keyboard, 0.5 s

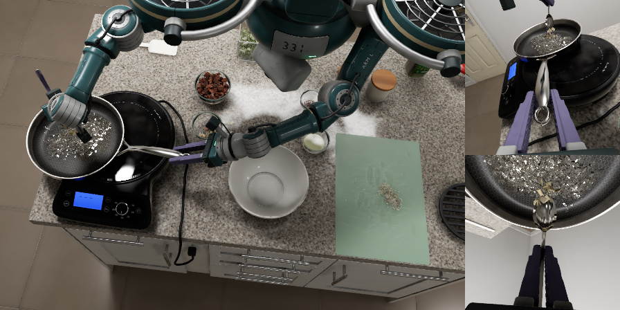R -419 955 596, -45 71 55, -80 -4 -60, 6. L -105 1002 471, -86 51 9, 21 20 96, 26. Camera 1159, 4 90 43, 100 -4 0

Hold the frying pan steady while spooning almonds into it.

R> d6 r2 s8 i6 j4 x6 L> x26
